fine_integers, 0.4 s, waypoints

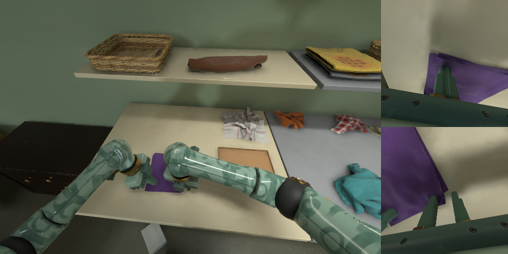R 363 55 850, 7 -1 -100, -17 -99 0, 27. L 373 178 837, 4 -38 -93, 100 9 1, 0. Base. Head 6 46. Camera 136 8 1405, 69 7 -72, 10 -99 0
36349,5516,84978,31199,-2667,1072,2738,37268,17773,83736,19071,20863,-3656,0,0,0,0,1006,8001

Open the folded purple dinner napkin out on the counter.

36303,5545,84035,31209,-2655,1077,2738,37235,17775,83583,19087,20880,-3660,0,23,0,0,1005,8006
